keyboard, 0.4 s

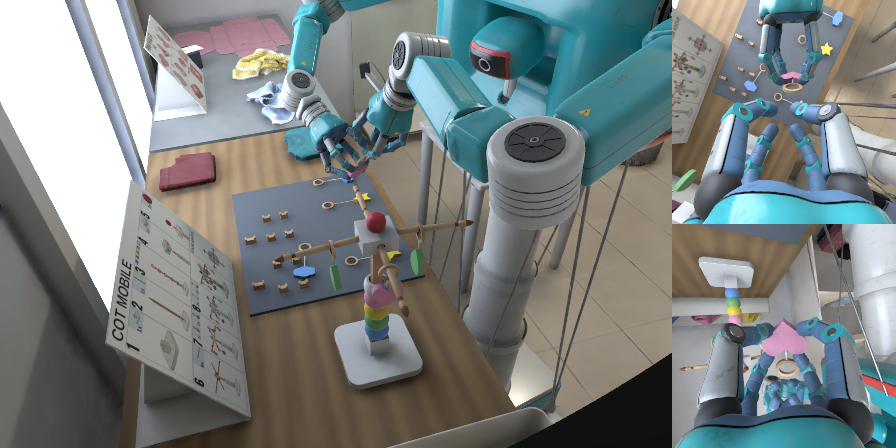R 10 534 862, 55 53 -64, 73 -68 6, 35, tips 0 -24 123, 26 0 123, 0 25 123, -26 0 123. L 45 447 797, -31 87 38, 18 -33 93, 23, tips 0 19 123, 18 0 123, 0 -18 123, -19 0 123. Base. Camera 771, -4 62 78, 100 6 0

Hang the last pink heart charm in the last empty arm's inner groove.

R> r1 s1 x15 L> f7 w16 i2 q2
